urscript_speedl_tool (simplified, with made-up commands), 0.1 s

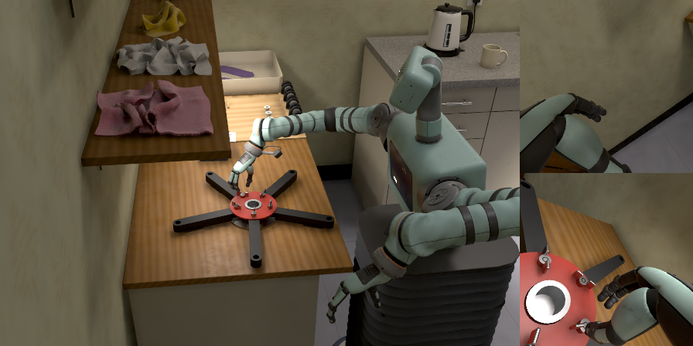R -59 1030 1544, -1 100 1, -82 0 -57, 28, tips 13 19 105, 20 60 105, 5 60 105. L 185 811 781, 0 100 0, 96 0 28, 81, tips 13 10 103, 18 -89 104, 3 -90 105. Base. Camera 1123, 0 54 84, 100 0 0

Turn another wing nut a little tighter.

right: speedl(in_tool([0.072, 0.073, -0.008, 0.02, -0.01, 0.87]), a=5)
right: rq_move(184)
right: set_thumb([0.000, 0.000, 0.000])
right: set_index([0.000, 0.000, 0.000])
right: set_middle([0.000, 0.000, 0.000])
left: speedl(in_tool([0.000, 0.000, 0.000, 0.00, 0.00, 0.00]), a=5)
left: rq_move(0)
left: set_thumb([0.000, 0.000, 0.000])
left: set_index([0.000, 0.000, 0.000])
left: set_middle([0.000, 0.000, 0.000])
set_base([0.000, 0.000, 0.00])
